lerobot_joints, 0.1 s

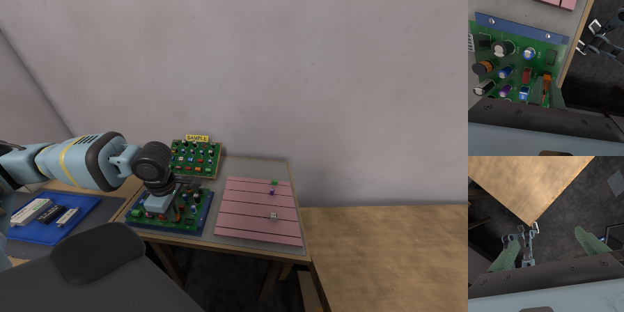R joints 132 80 -74 130 -69 110 -127, 341 -363 218, 0 0 -100, 0 -100 0, 110. L joints 104 84 -82 138 84 -87 -12, 336 350 45, 0 0 -100, -91 -41 0, 12. Torso joints 384. Base. Head 32 36. Camera 197 46 471, 69 43 -59, 53 -85 0
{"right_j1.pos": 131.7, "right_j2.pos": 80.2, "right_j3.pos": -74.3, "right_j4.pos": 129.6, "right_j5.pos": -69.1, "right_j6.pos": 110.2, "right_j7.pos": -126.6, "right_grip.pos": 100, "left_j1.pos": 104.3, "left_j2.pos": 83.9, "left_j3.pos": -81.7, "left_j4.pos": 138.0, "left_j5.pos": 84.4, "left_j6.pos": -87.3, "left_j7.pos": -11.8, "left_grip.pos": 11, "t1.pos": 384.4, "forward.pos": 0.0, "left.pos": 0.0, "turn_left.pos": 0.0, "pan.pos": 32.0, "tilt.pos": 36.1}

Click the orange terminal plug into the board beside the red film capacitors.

{"right_j1.pos": 131.7, "right_j2.pos": 80.2, "right_j3.pos": -74.3, "right_j4.pos": 129.5, "right_j5.pos": -69.1, "right_j6.pos": 110.2, "right_j7.pos": -126.5, "right_grip.pos": 100, "left_j1.pos": 103.6, "left_j2.pos": 83.8, "left_j3.pos": -82.1, "left_j4.pos": 137.8, "left_j5.pos": 83.5, "left_j6.pos": -86.6, "left_j7.pos": -11.9, "left_grip.pos": 6, "t1.pos": 384.4, "forward.pos": -0.2, "left.pos": -0.1, "turn_left.pos": 0.0, "pan.pos": 31.9, "tilt.pos": 36.1}
